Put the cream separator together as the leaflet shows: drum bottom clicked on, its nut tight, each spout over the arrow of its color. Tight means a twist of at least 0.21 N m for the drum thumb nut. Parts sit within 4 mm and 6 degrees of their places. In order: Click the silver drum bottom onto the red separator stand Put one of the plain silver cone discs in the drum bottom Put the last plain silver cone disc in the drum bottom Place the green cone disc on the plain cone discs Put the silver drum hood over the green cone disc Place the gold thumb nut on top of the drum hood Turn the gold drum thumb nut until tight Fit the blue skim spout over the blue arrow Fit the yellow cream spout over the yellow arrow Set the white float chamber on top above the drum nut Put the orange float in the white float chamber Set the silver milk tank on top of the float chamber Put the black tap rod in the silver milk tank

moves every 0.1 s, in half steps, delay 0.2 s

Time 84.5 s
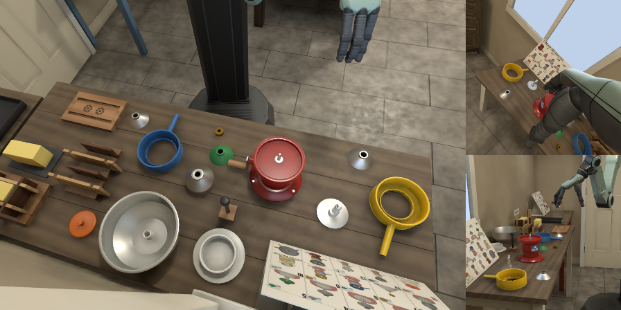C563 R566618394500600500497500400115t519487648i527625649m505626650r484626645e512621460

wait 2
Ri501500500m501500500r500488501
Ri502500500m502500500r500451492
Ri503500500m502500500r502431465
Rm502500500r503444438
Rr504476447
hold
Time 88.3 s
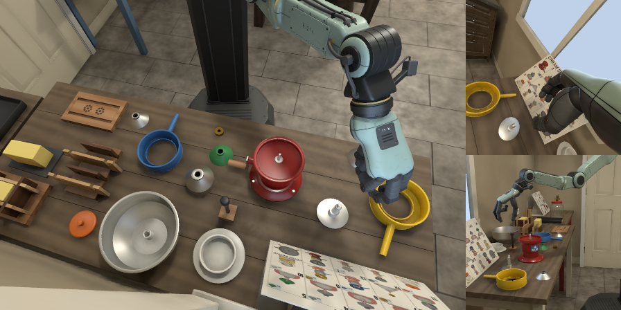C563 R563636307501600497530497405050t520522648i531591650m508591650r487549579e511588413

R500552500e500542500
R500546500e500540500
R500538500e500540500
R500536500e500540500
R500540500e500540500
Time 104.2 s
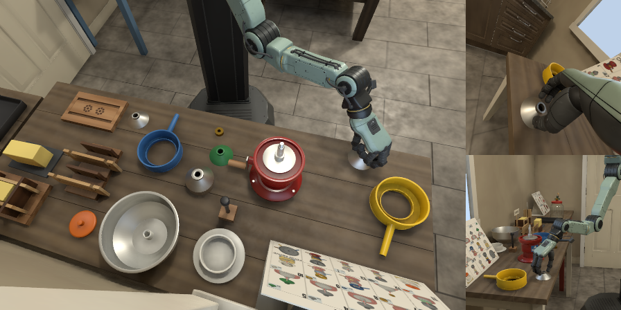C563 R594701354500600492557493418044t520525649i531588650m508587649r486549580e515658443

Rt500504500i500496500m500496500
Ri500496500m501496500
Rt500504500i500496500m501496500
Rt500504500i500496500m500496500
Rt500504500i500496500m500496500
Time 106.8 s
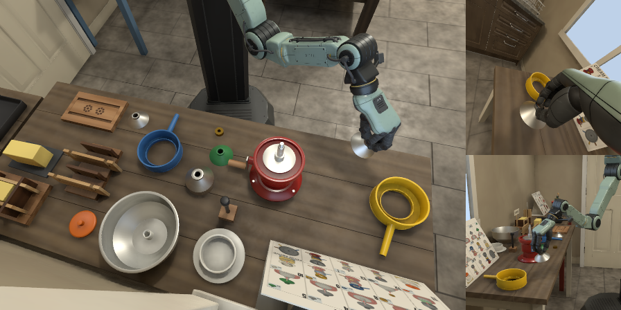C563 R586672352500600491555492417011t521543647i530570649m508575650r486552568e516655439

R419434484502508502500
R416438483502508500500
R410444483502508500500
R406448482500508502500
R406454482500508502500
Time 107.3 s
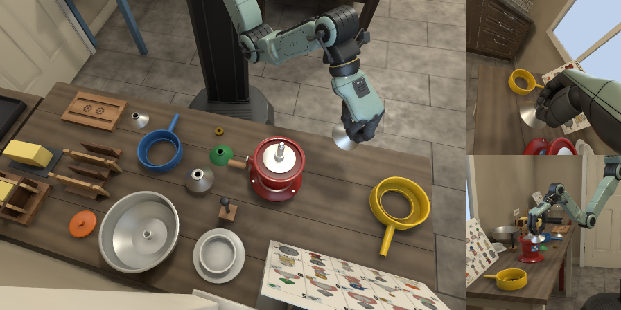C563 R566652348500600491550492414011t521543647i530570649m507576650r486552568e511653432

R404458480502510502500
R402462479502508500500
R402466481502508500500
R406480482
R419496484500504502500
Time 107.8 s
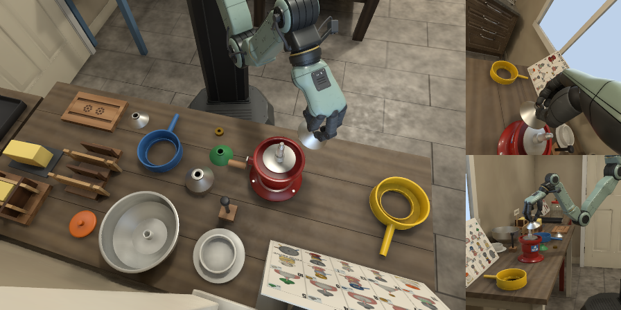C563 R540640343499600491543492410011t521543647i530570649m507576650r486552568e501651424

R447516490500504502500
R474526496t499503499i500501500
R492520499t499502500i500502500m500496498
Rt499498501i500503501m501498499
R500500500t499500500m501497499r500500501
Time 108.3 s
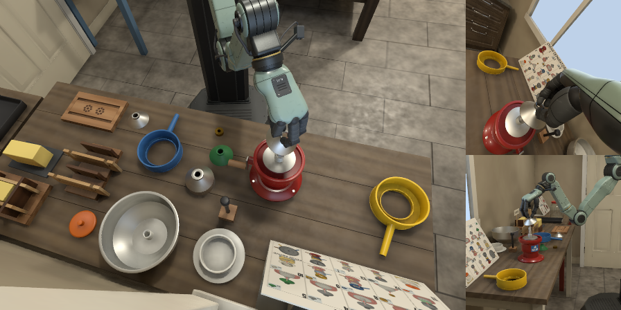C563 R522641340498600491539493408011t521543647i530570649m507576650r486552568e492652423

R500500500i500500501r500499502
R500500500498500498500t500503500i500499500
R496504501494500489500
R492510503487500482500m499497499
R492520503488500484500t500504499i500499500m499496499
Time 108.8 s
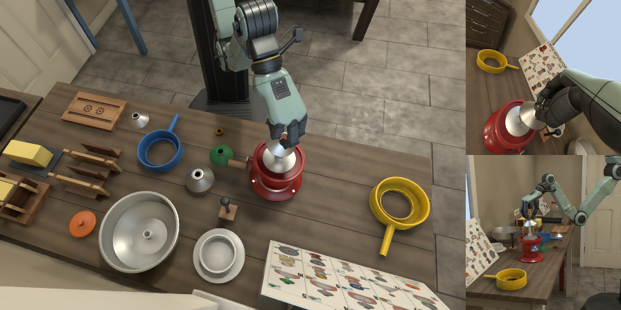C563 R522642340499600491539492408014t520541648i530573650m509575650r486551569e491653424

R495530503495500491500
R500538502t499502499
R500540500t499503499m500495498
R500540500
R500538500i500499500
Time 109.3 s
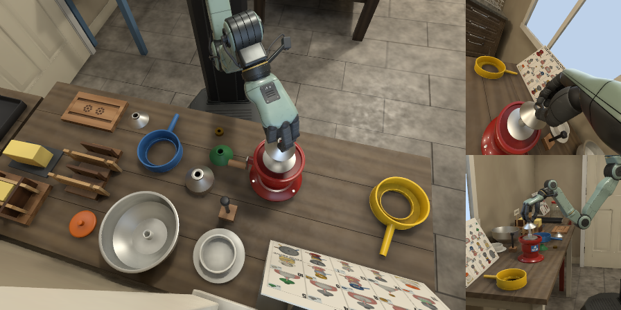C563 R521648340509598484538482409013t521542648i530571650m508575650r486551569e486660432

R500538500
R500538498m500498500
R501538496t501505499
R500534498i500496499r500500501
R500526500t502507498
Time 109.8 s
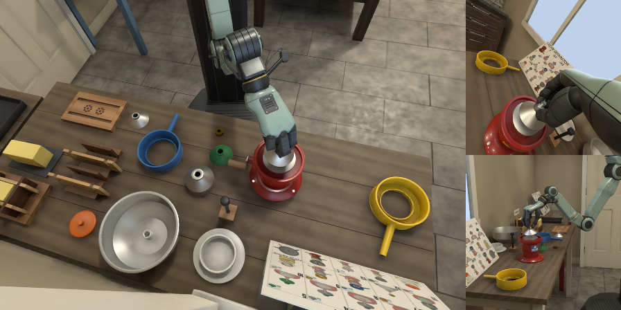C563 R521658341509598484538481409013t519540648i531573650m508570648r486551569e485664438

R500524500t502508498i499496498m500499499
R500516498t502510498i499494498m500498499r500500499
hold
hold
Rt502510497
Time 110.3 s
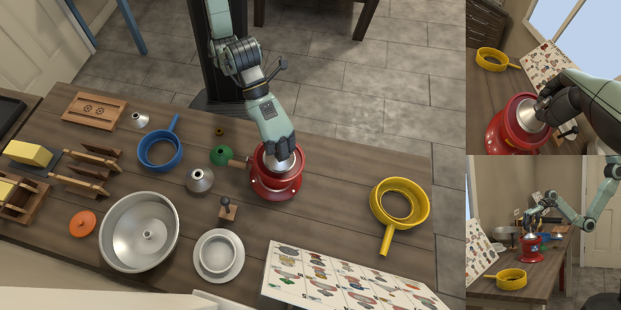C563 R521663341509598483538481409012t519540648i531573650m508570648r486551570e484666441

R500502498500500500500
hold
hold
Rt502506499i499496499m500501501
R500500500r500500502
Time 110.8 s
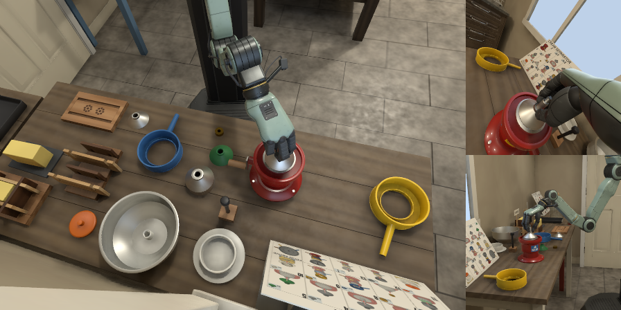C563 R521663341509598483538481410011t520541648i531572650m508569648r486551569e484666441

hold
Rr500499502
Rr500499502
R500500500
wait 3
Rt501506498i498494498m500498500
Rt501504499i499496499m500499500
Rt500500501i500499500m500500499
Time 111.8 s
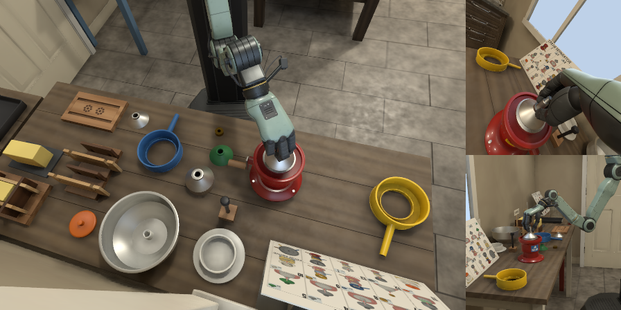C563 R521662341509598483538481409011t520541648i531573650m508570649r486550573e484666441

Rt500498501i501501500m500501500
Rt500498500i500501500m500502500
hold
Rt500498500i500501500m500502500
Rt500494500i500505500m500505500
Rt500489500i500507500m500509501r500499503
Rt500488500i500509500m500511501r500499505
Rt500489500i500510500m500511501r500499505
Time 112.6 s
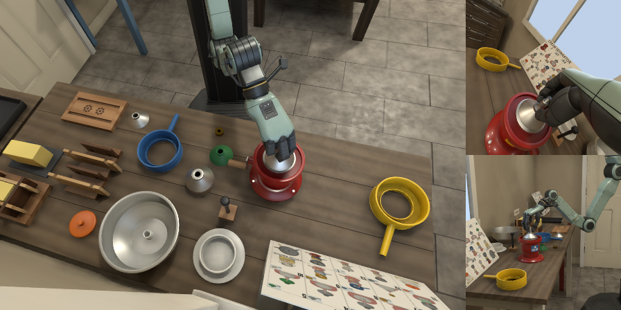C563 R521662341509598483538481409018t520538649i531576650m508573649r486550573e484666441

Rm500508500
Rr500500502
hold
hold
hold
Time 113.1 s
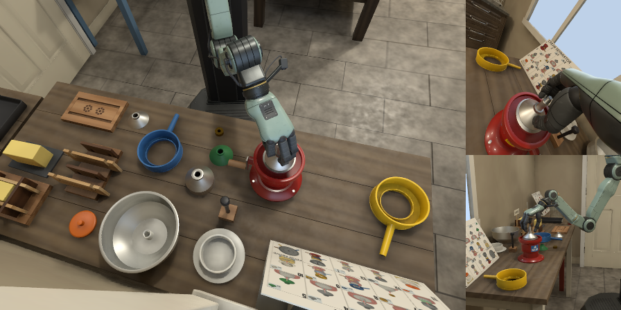C563 R521662341509598483538481409046t520524649i531589650m508588650r486548579e484666441

hold
R500496500
R500488498502500500500
R500470498
R500448498
R498434500
R494432501
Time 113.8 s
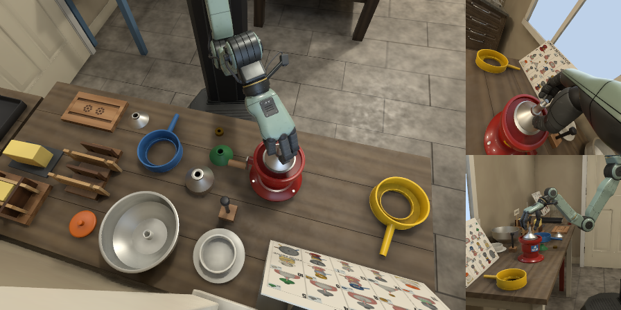C563 R521658340509598484538482409046t520524649i531589650m508588650r486548579e485665438

R475442504500504500500
R444460512502508500500
R418478518502512502500
R406492522502516502500
R401502526504518503500
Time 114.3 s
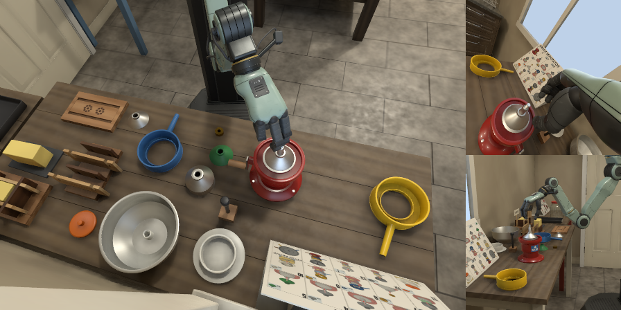C563 R512643342508598484534482408046t520524649i531589650m508588650r486548579e484659430

R403506528504520503500
R403508530502522502500
R402508534504524503500
R404508536504524503500
R406508537504524503500
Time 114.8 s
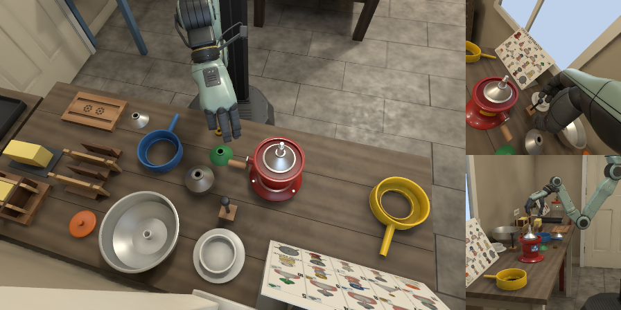C563 R485643350504599484516483403046t520524649i531589650m508588650r486548579e474663434

R405508539504526503500
R407510543506528503500
R406512545506528503500
R408516545504528503500
R410516547504528503500
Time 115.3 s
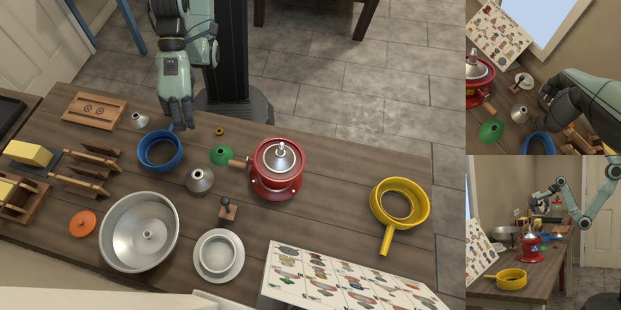C563 R459645361499599486492486401046t520524649i531589650m508588650r486548579e465667441

R412518550506528503500
R412522552506528503500
R415524552504526503500
R417528554504526503500
R419532557504524503500
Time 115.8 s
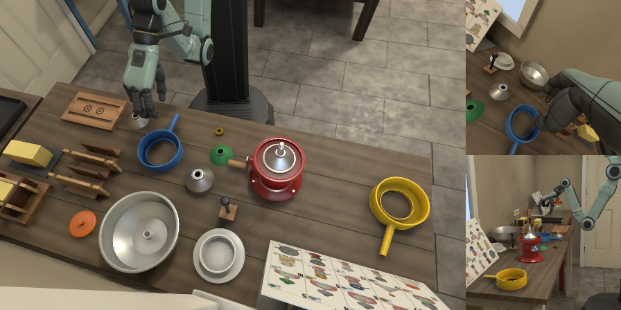C563 R434650375495599490467489406046t520524649i531589650m508588650r486548579e458670450

R421534555504522503500
R423540555504522501500
R427548556504520501500
R433556555504518503500
R440564552504516503500
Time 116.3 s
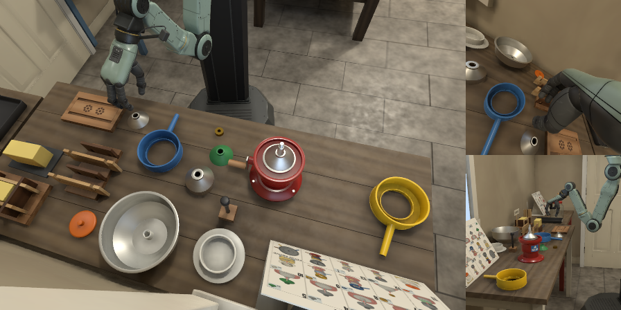C563 R412660390494600494447492415046t520524649i531589650m508588650r486548579e456674463

R447574547502512502500
R456582538502510502500
R470586528502508502500
R484578516
R493560507500502502500
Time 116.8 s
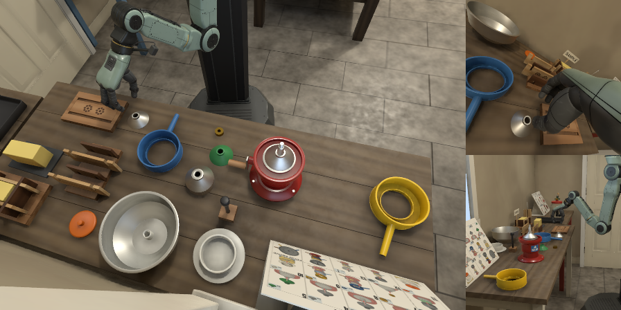C563 R397679403493600497437493422046t520524649i531589650m508588650r486548579e462678478

R498538502
R500516500500502500500
hold
hold
R502512500
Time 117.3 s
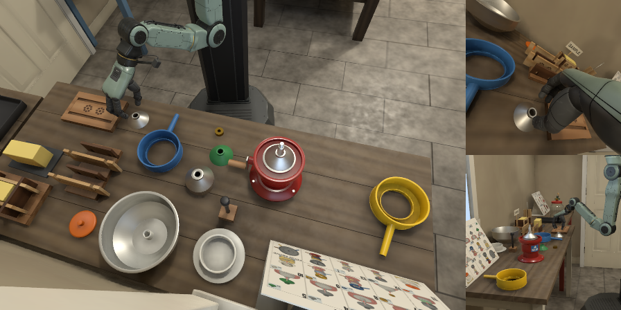C563 R395691405493600498436493424046t520524649i531589650m508588650r486548579e468679485

R504526501500500502500
R504532501
R500532500
R500532500
R500528500
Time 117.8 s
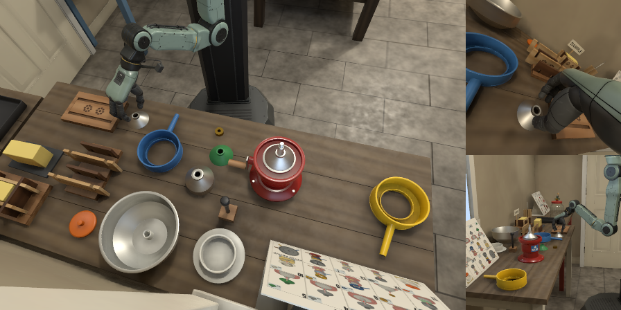C563 R396696405492600498436493424046t520524649i531589650m508588650r486548579e470679487

R500516500
hold
hold
Rt500503500i499496499m500498500
Rt500506500i499493499m500495500
Ri500494500
